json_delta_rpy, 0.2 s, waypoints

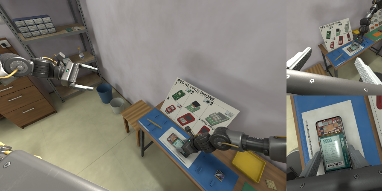R 503 -107 26, 21 36 -91, 86 -50 0, 68. L 498 415 424, 43 -82 -38, -90 -35 -26, 110. Camera 128 27 775, 68 23 -70, 32 -95 0

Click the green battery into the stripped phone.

{"right": {"position": {"x": 0.8, "y": 0.9, "z": 2.6}}, "left": {"position": {"x": 0.0, "y": -0.3, "z": 0.2}}}
